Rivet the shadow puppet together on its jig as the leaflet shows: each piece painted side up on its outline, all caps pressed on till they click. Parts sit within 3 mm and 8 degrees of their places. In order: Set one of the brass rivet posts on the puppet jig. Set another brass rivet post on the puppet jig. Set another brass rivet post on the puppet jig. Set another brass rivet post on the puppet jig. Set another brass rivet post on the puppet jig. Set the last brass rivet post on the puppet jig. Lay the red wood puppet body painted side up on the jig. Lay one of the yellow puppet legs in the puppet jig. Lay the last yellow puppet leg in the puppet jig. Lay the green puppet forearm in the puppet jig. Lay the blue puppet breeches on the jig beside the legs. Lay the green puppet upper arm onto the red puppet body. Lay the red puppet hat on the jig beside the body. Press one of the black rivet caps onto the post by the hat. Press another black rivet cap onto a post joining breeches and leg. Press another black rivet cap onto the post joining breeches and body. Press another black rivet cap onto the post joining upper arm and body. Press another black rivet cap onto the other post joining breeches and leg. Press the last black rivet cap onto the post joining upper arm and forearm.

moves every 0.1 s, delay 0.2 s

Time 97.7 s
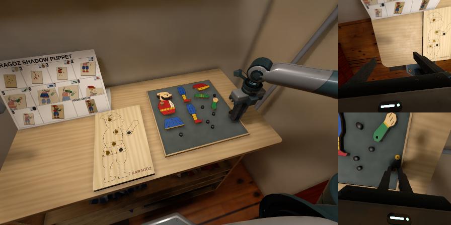C549 R582643367500600500596500528023e646561313 L372576314500600500596500528128e341535239 E484549

hold
hold
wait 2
R500490500
R500480500
R500468500
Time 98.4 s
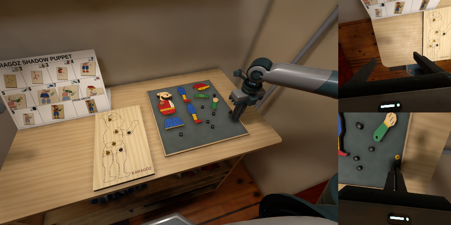C549 R582642367500600500596500528004e646561313 L372576314500600500596500528128e341535239 E484549

R499464499
R495469497
R488478494
R474487490
R460494486e484503521
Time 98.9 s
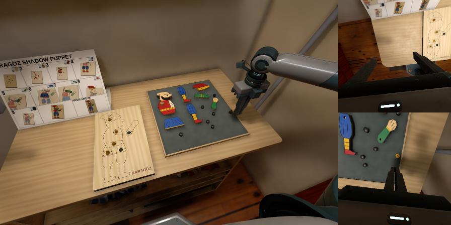C549 R581631367500600500596500528004e646558313 L372576314500600500596500528128e341535239 E484549

R447497483e477504529
R439498480
R435498478
R433499477
R433499477
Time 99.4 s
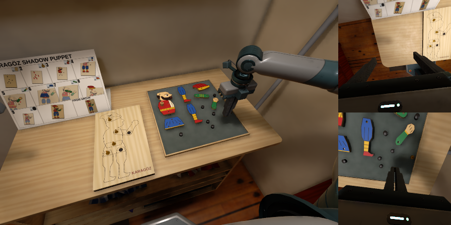C549 R561630361500600500596499528004e637560323 L372576314500600500596500528128e341535239 E484549

R432499477
R432499477
R432499477e443510538
R432499476e440510536
R432499476e437508534
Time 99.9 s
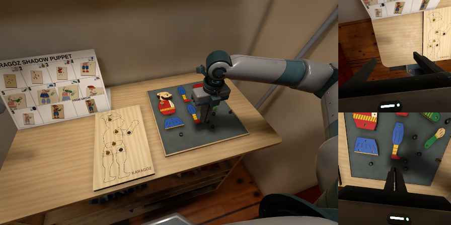C549 R535630352501600500596499528004e618565338 L372576314500600500596500528128e341535239 E484549

R432499476
R433499477
R433499477
R433499477
R432499477
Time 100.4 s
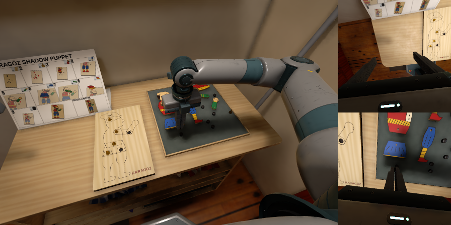C549 R508630343501600500596499528004e592568350 L372576314500600500596500528128e341534239 E484549

R432499477
R433499477
R433499477
R433499477e428501500
R434500477
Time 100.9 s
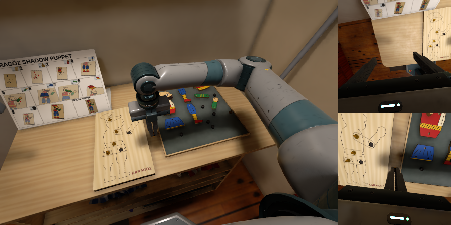C549 R482630334501600500596499528004e563571355 L372576313500600500596500528128e342534239 E484549

R437505478
R443510480
R456514484
R469514488
R482510493
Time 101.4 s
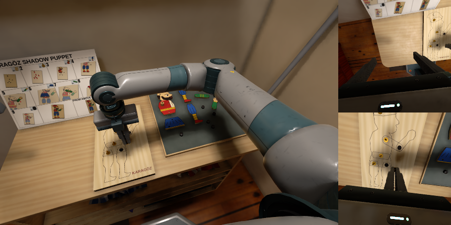C549 R458632326501600500596499528004e538573352 L372576314500600500596500528128e342534239 E484549

hold
hold
hold
hold
hold
hold
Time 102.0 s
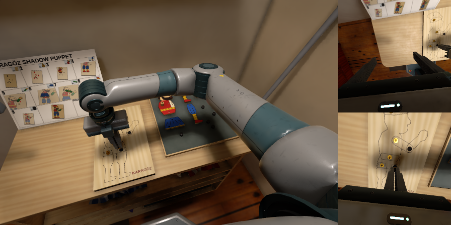C549 R453635324500600500596500528004e534575350 L372576314500600500596500528128e342534239 E484549

R502499500
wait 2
R503505499
R503511499
R503514500
R502513500
R501510500
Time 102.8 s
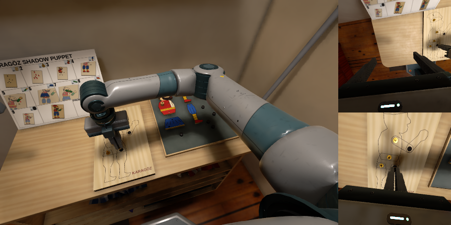C549 R454638324500600500596500529004e534576350 L372576314500600500596500528128e342534239 E484549

R501509499
R501508499
R501507499
R502505500
hold
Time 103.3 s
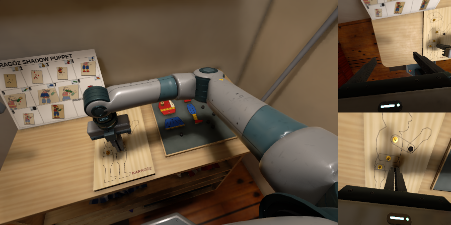C549 R454641324500600500596500529004e535579350 L372576314500600500596500528128e342534239 E484549

hold
R502500500500500500520
hold
R501500499
hold
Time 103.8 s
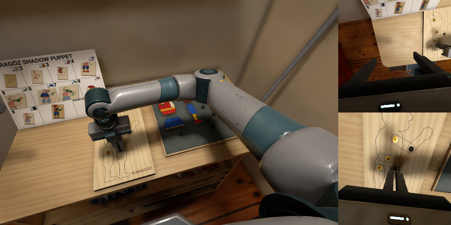C549 R454643325500600500596500529024e535579350 L372576314500600500596500528128e342534239 E484549

R500498499
R501491499
R501483500
R501475499
R502472500
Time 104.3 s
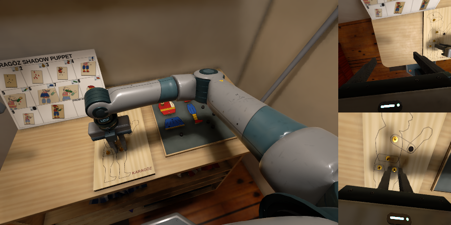C549 R454641324500600500596500529024e535578350 L372576314500600500596500528128e342534239 E484549

R506476501
R513482504e511487506
R527490510
R540495515
R553498520
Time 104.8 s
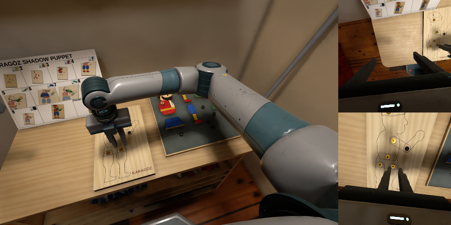C549 R457633326500600500596500529024e538573352 L372576314500600500596500528128e342534239 E484549

R561498523
R565499525
R567499526
R568499526
R569499526
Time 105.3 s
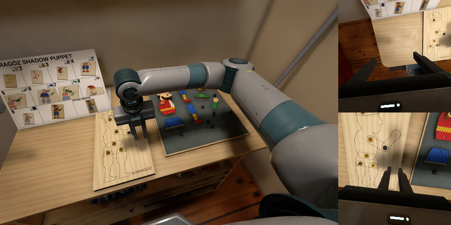C549 R479632335500600500596500529024e562572354 L372576314500600500596500528128e342534239 E484549

R569500526e572491490
R568500526
R568499526
R568499526
R569499526
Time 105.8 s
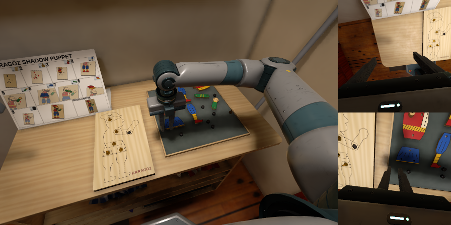C549 R505632346500600500596500529024e590569351 L372576313500600500596500528128e341534238 E484549

R569499526
R569499526
R568499527
R568500527e551488469
R568499527e546487469
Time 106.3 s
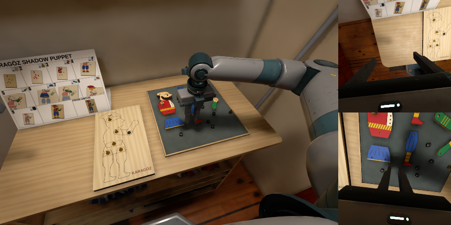C549 R532632357500600500596500529024e615566340 L372576314500600500596500528128e341534239 E484549

R568499526e544487468
R568499526
R568499526
R568500526
R564503524
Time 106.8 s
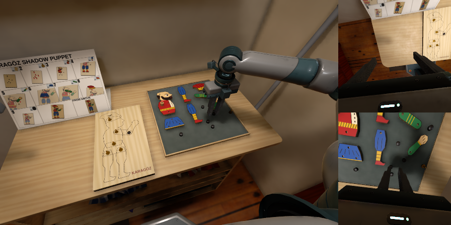C549 R558632368500600500596501529024e633561327 L372576314500600500596500528128e341534239 E484549

R558507522
R545510517
R532511512
R519508507
hold
